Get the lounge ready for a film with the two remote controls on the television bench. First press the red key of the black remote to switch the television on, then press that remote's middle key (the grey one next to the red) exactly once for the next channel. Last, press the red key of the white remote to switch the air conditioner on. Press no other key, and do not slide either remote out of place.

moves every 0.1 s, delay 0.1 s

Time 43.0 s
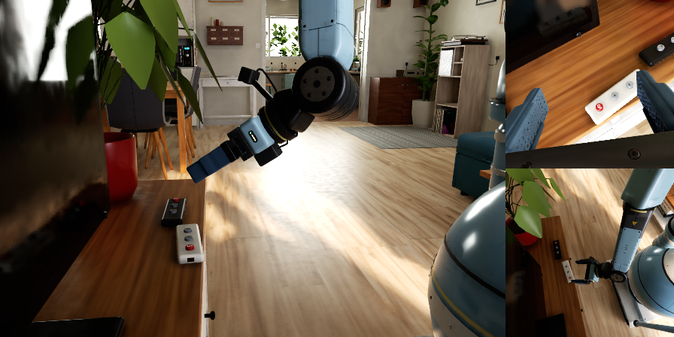C514 R479542416421555526531500595093e538405438

hold
R500499500
hold
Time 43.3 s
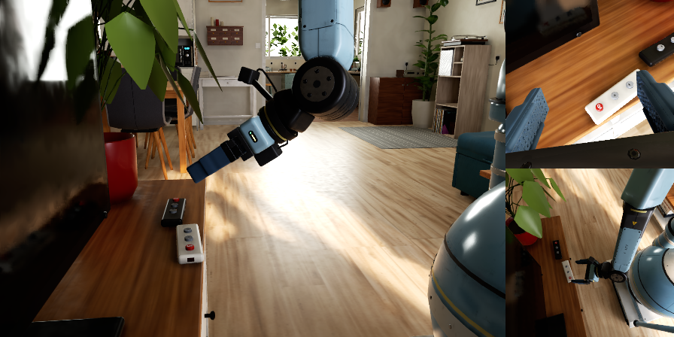C514 R479542416421555526531500595093e538405438

done
